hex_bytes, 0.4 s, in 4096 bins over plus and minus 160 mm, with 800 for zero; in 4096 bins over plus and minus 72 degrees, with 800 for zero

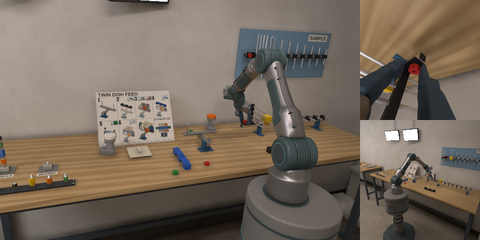R 421 531 1588, 34 85 40, -76 0 65, 36. Base. Camera 631, 2 33 94, 100 -5 0

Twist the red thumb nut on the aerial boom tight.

7837F0861ACE7F7C9BC1C8018007FF
